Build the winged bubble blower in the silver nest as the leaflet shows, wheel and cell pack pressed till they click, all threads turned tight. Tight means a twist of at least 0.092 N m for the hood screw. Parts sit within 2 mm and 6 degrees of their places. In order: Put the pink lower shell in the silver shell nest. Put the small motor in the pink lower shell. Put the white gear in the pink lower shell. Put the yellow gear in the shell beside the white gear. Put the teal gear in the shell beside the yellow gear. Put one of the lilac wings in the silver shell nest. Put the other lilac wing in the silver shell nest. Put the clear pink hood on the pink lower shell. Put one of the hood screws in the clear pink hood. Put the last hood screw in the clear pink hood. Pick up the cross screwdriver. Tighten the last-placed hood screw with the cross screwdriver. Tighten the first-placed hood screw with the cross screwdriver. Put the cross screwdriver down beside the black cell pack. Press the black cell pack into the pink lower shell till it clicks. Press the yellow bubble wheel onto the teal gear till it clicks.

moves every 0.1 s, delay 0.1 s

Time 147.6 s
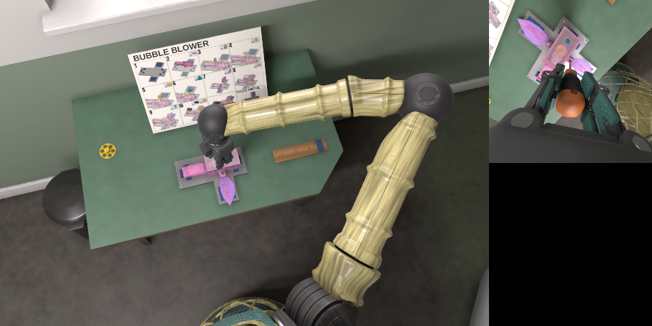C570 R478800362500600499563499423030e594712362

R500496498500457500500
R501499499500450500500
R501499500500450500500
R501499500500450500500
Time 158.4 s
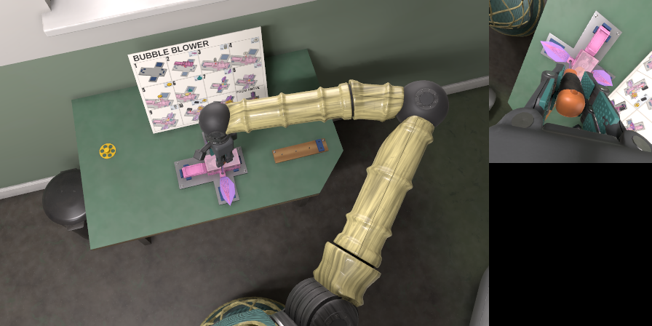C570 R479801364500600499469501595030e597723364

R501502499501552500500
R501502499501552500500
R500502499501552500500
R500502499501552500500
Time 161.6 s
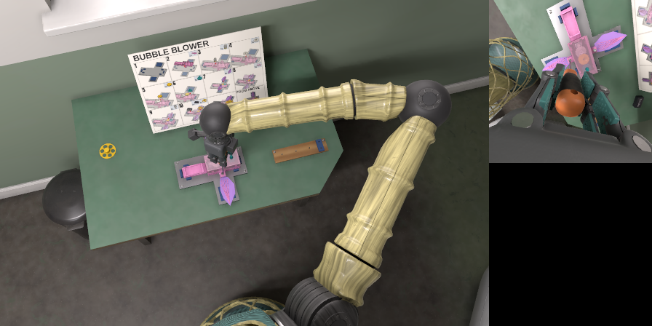C570 R479799364500600499524501597030e598722363

R499500502501449500500e499507502
R498500502500450500500
R498500501500450500500
R498499500500449500500
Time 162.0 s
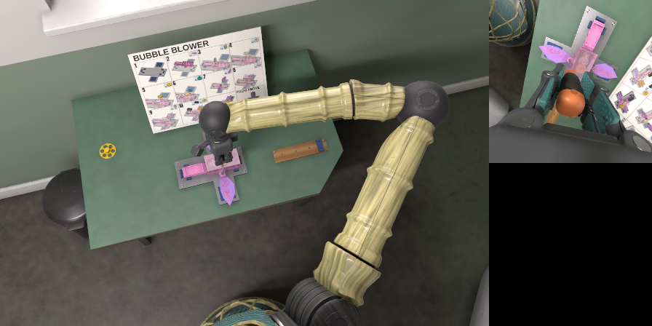C570 R479799365500600499450501587030e598724364

R498499499500449500500
R498499500500450500500
R498500500500450500500e499505502
R498500499501449500500
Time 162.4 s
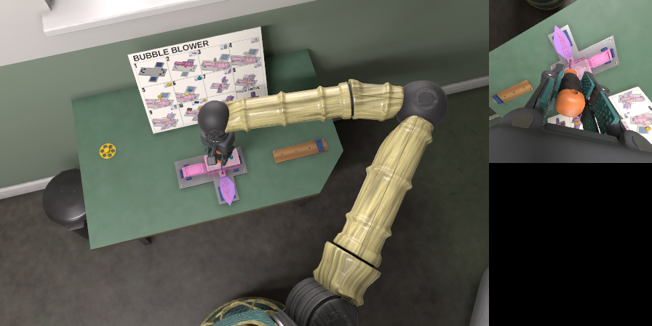C570 R478799365500600499404500528030e597725365

R498500498501449500500
R498499498500449500500
R498499498500450500500e500504501
R498499498500450500500
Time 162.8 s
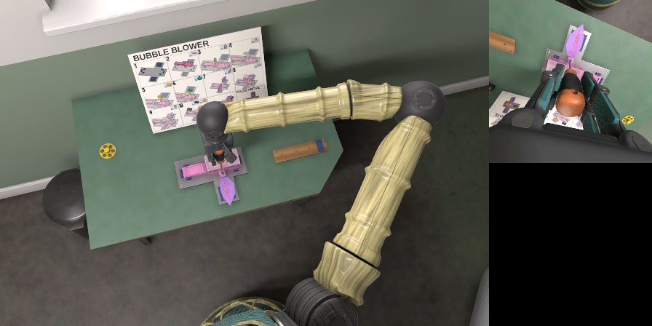C570 R477799364500600499411500454030e597726365

R499499499500464500500
R499499499500485500500
R500500499
hold
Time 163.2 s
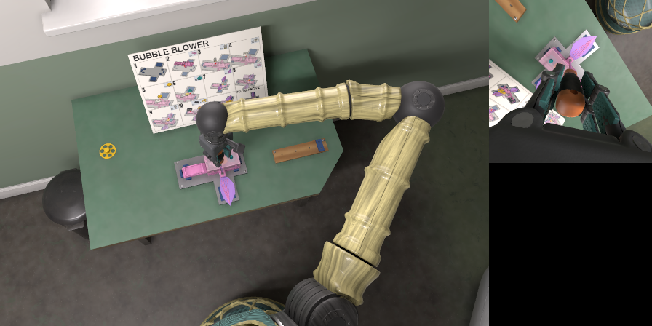C570 R477799364500600499431499428030e597727365

hold
R500501500
R500502500
R500504499
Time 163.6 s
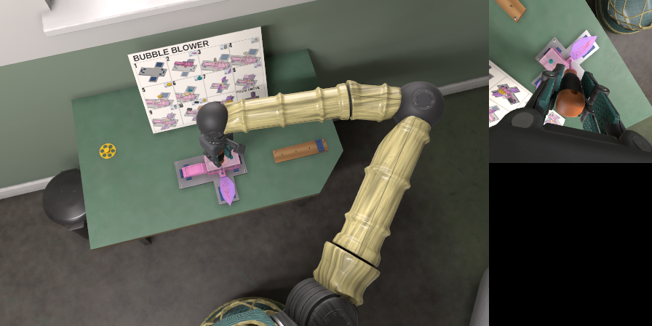C570 R477800364500600499430499428030e597727365

R499505499
R499504500500515500500
R500502501500536500500
R501502501500548500500e500502500
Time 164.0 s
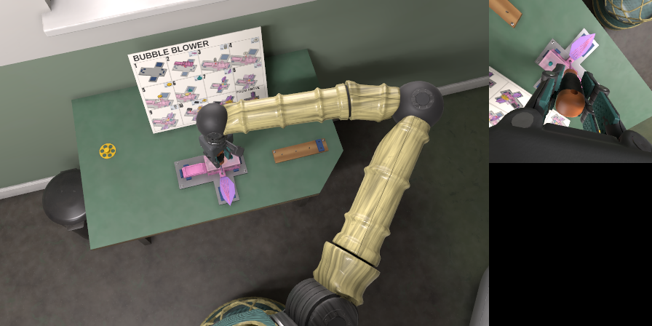C570 R477801364500600499415500448030e596726365

R502502501500552500500
R502502501500552500500
R502502500500553500500
R501502500500553499500
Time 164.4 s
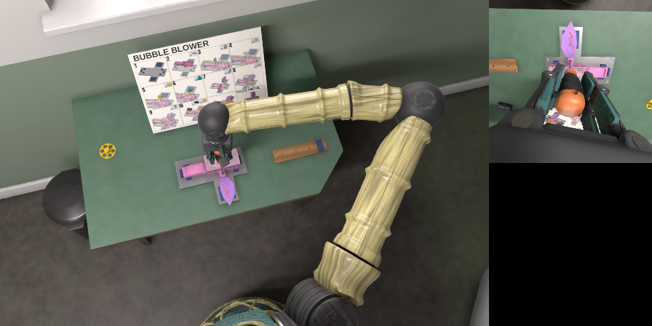C570 R478801364500600499403500522030e597726365

R501502500500552499500
R501502499500552500500
R501502499501552500500e502499499
R501502499500552500500
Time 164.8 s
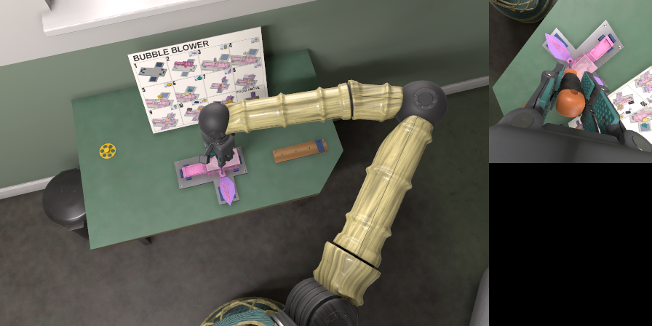C570 R479801364500600500446500584030e597724364

R501502500500553500500
R501502499500553500500
R500502499501552500500e500499500
R500502499501552500500
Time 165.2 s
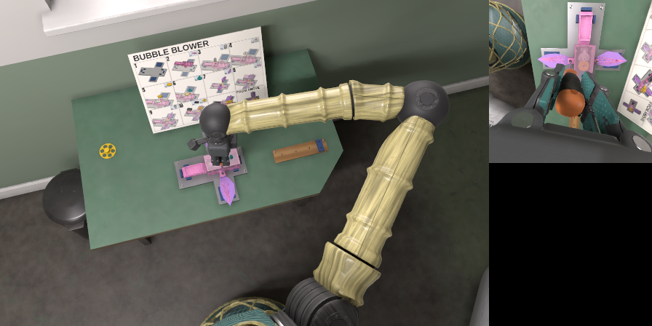C570 R479801364500600499521501598030e597723364

R500502499500553500500
R500502499501552500500
R500502498501552499500
R499502499501552499500e498498501
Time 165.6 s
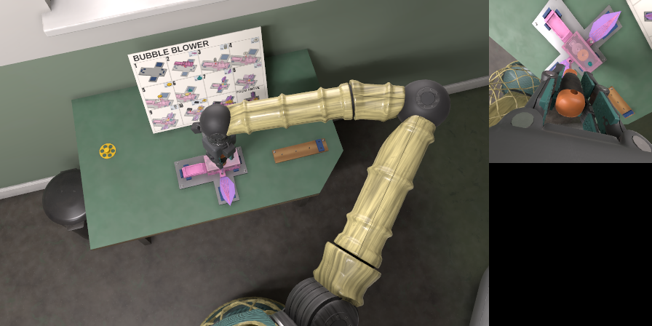C570 R479802363500600499584501555030e597721363

R499502499501552499500
R499502499501552499500
R499502499501553499500
R499502499501553499500
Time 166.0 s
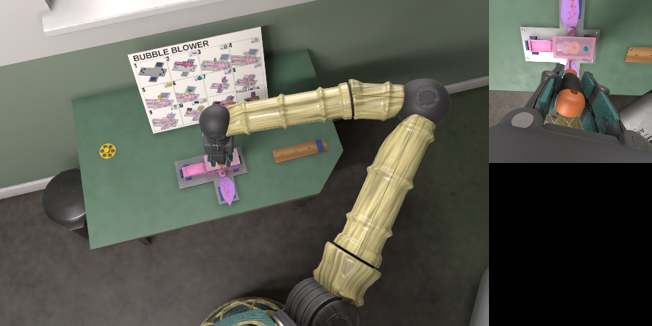C570 R479802363500600499598500480030e596720363

R499502500500552499500
R499502500500552499500
R499502500501542499500e498495500
R500502499501522499500
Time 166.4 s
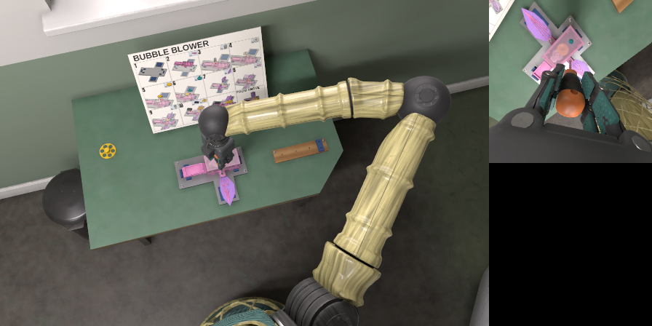C570 R478802363499600499560500420030e595717363

hold
hold
R500497500500495499500
R500494500500486499500
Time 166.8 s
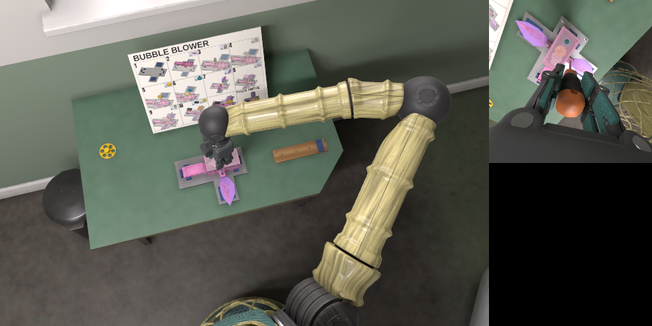C570 R478801363499600499558500418030e596717363

R501493499500471499500
R500496498500457500500
R500498499500451500500e503506501
R501500500501450500500
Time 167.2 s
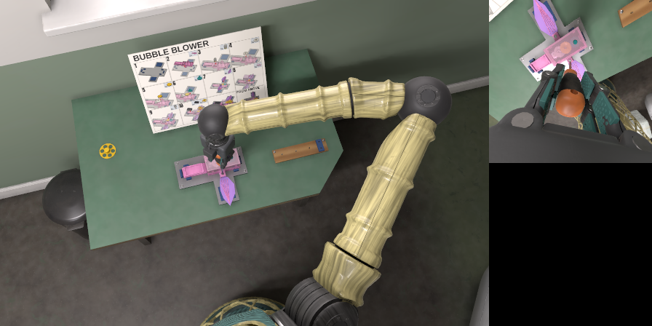C570 R478800362500600499593500463030e596718363

R502500500500450500500
R502499500500450500500e503506500
R501499500500450500500
R501500501500449500500
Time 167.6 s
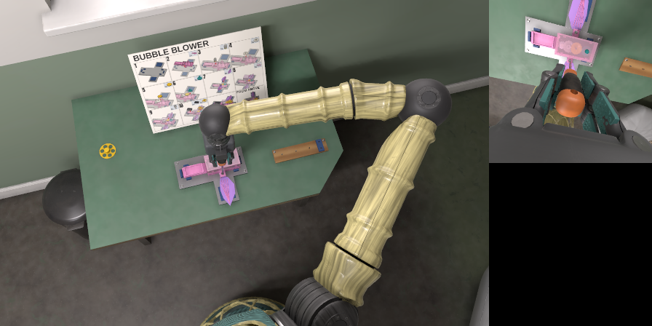C570 R479800363500600499593500537030e597720363

R500500502500449500500e503506501
R500499501500449500500
R500499501500449500500
R499499501500450500500
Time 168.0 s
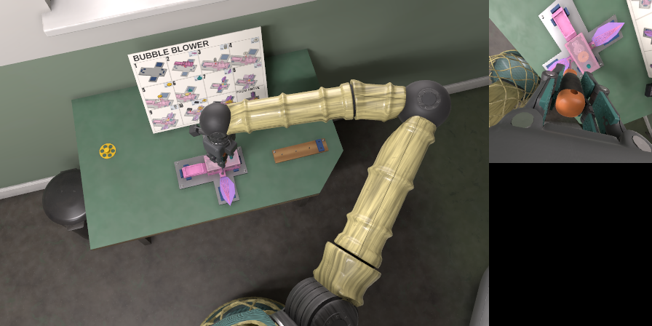C570 R479800363500600499541501591030e598722363

R499500501500450500500e500506502
R499500502501449500500
R499500502500449500500
R498499501500450500500
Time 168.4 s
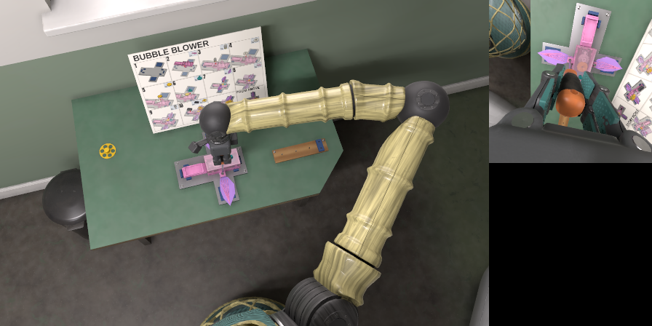C570 R479800364500600499467501594030e598724364

R498499500500449500500e499503501
R498500500500449500500
R498500500500450500500
R497499499501449500500e498504502
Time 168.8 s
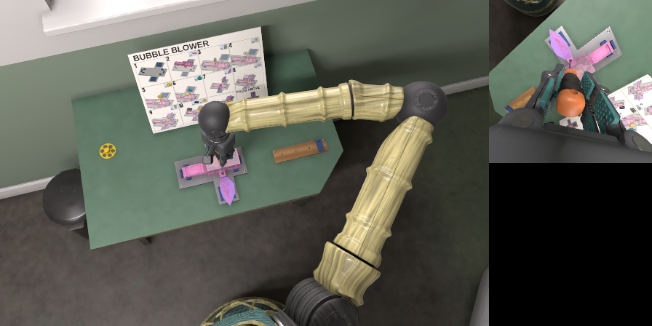C570 R478800365500600499411500546030e597725364

R497499499501449500500
R498500499500449500500
R498499499500450500500
R499499498500449500500
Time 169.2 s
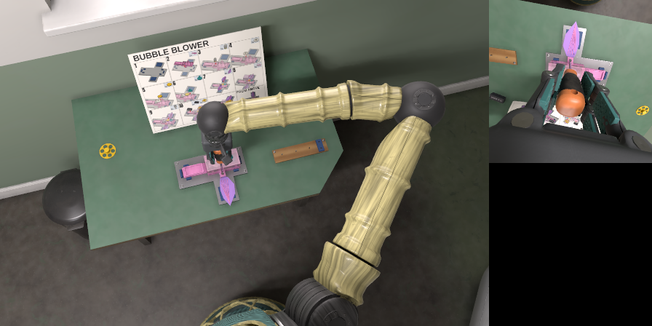C570 R478800364500600499404500472030e597726365

R499499497500450499500e499505502
R499500498500465500500
R499500499500485500500
hold
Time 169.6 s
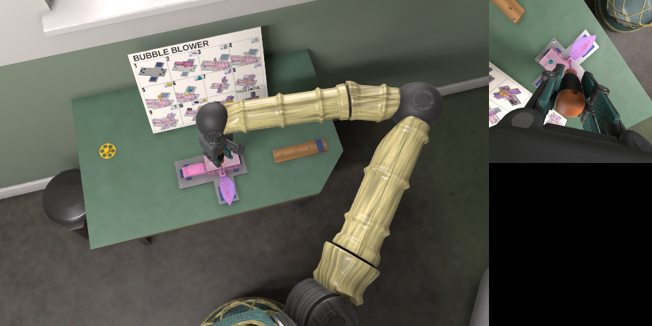C570 R477800364500600499430499428030e597728366

hold
R500501499
R500503500
R500505500
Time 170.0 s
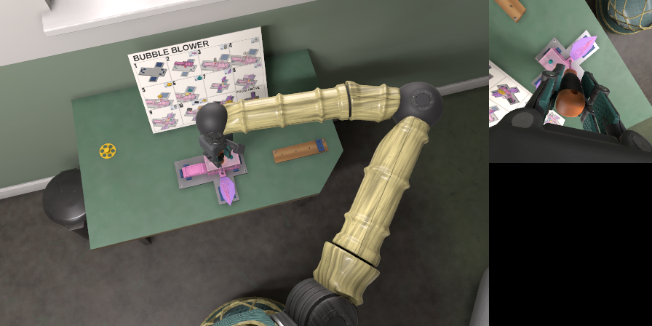C570 R477800364500600499430500428030e596728366

R500505499500503500500
R500503499500521500500
R500502501501541500500
R501502501500550500500
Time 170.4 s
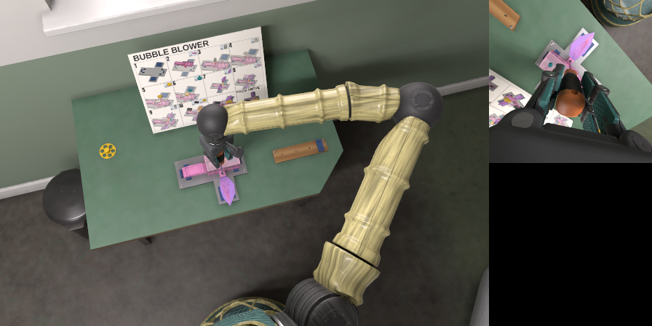C570 R477802364500600499412500453030e596728366

R501501501500552500500
R501501500500552500500
R501501500500552500500e500501500
R501501500500552500500
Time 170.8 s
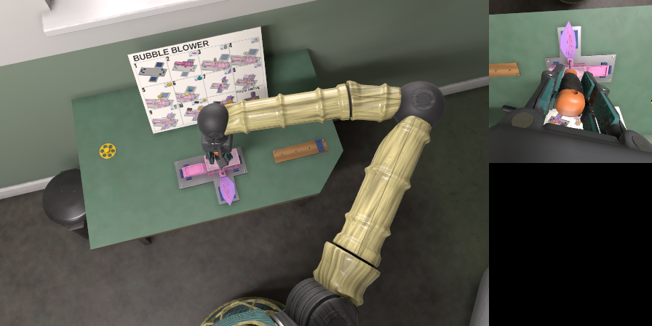C570 R478802364500600500404500528030e597726365

R502501500500552500500
R501501500500552500500
R501501499500552500500
R501501499500552500500
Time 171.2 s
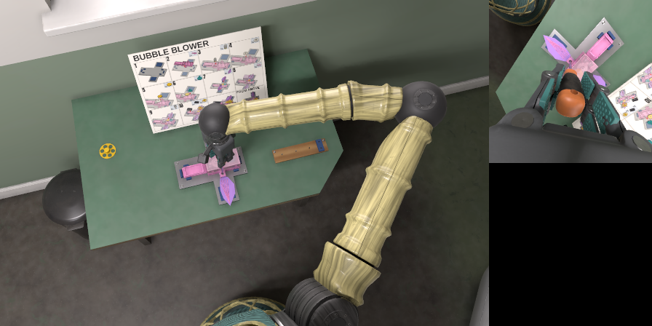C570 R479802364500600499452501588030e597725365

R501501499500552500500e501499499
R500501499500552500500
R500501499500552500500
R500501499501552500500
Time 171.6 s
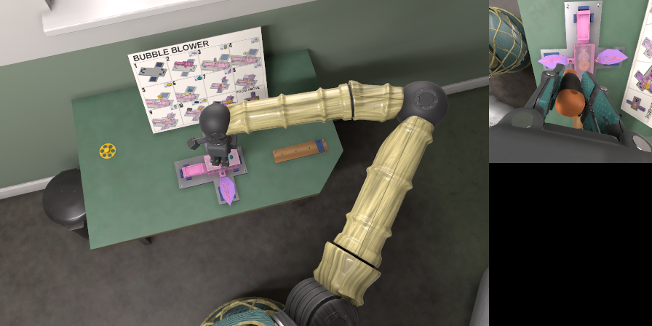C570 R479802364500600499527501596030e597724364

R500501498501552500500e499500500
R500501499501552500500
R500501499500552500500
R499501499501552500500
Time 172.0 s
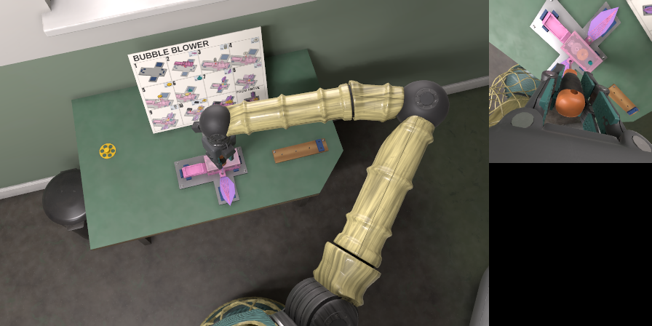C570 R479802363500600499587501549030e598723364

R499501498501552499500
R499501499500551499500
R499501499500551499500e498495500
R499501499500552499500
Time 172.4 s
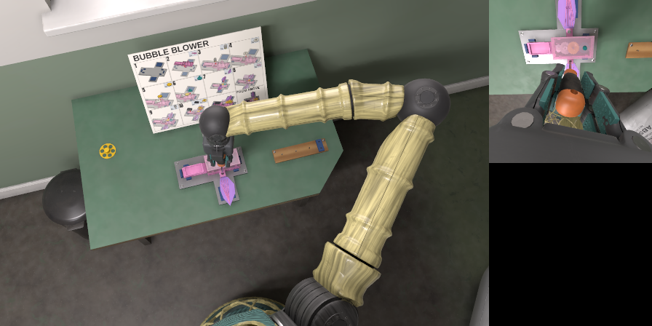C570 R479802363500600499597500474030e597720363

R499501499500552499500
R499501499500551499500e495496501
R499501500500536499500
R500501500500516499500
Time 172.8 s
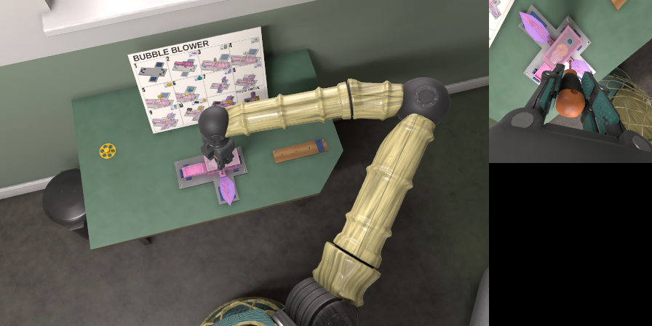C570 R478802363500600499558500419030e596719363

hold
hold
R500497499500494499500
R500493499500485499500
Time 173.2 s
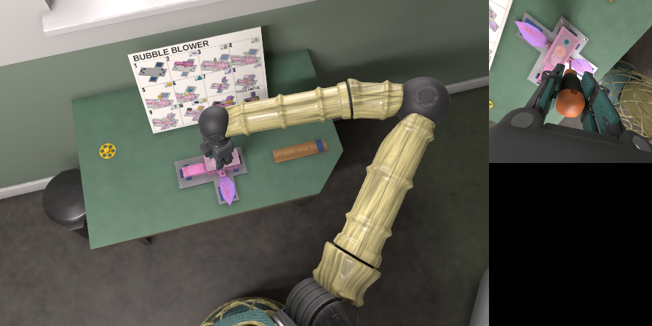C570 R478802363500600499557500418030e596719363

R500493499501470499500
R500496499501457500500
R501498499500451500500
R502499500500450500500e504508500
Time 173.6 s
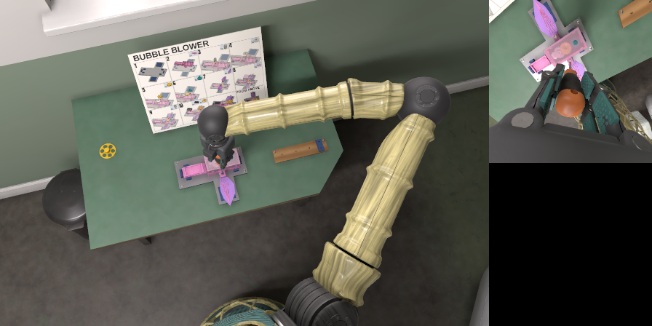C570 R478800362500600500593500463030e596719363

R501500500500450500500
R501500500500449500500
R501499500500449500500
R501499501500449499500e502505501
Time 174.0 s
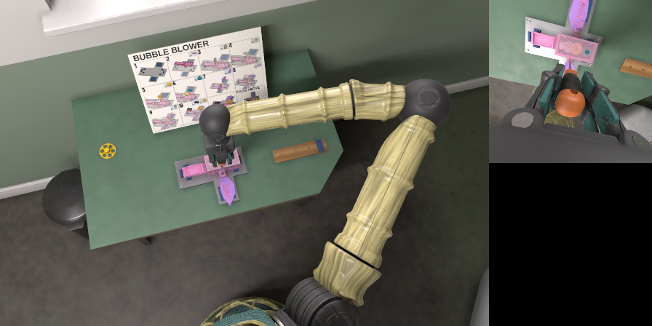C570 R479800363500600499593500537030e598721363

R500499501500450499500
R500500502500450500500
R500500502500450500500
R500499501500449500500e501506501
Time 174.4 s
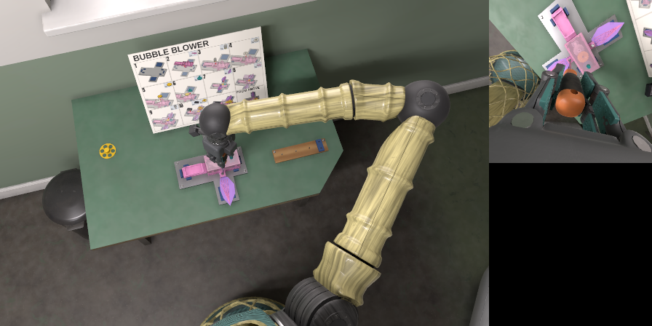C570 R479800364500600499542500591030e598723364

R499499501500449500500
R498500501500449500500
R498500501500449500500
R498499501500450500500
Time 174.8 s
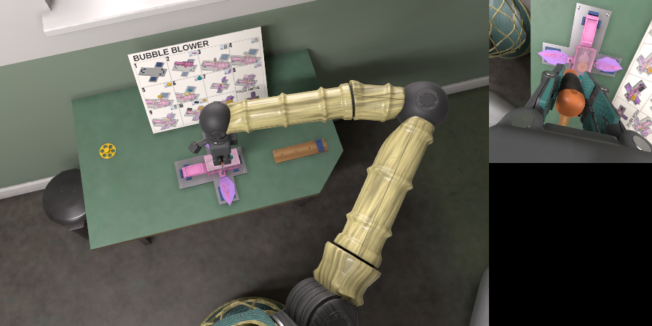C570 R479800364500600499467501594030e598725364

R498499501500450500500e499505502
R498500500500449500500
R498500500500449500500
R498499499501449500500
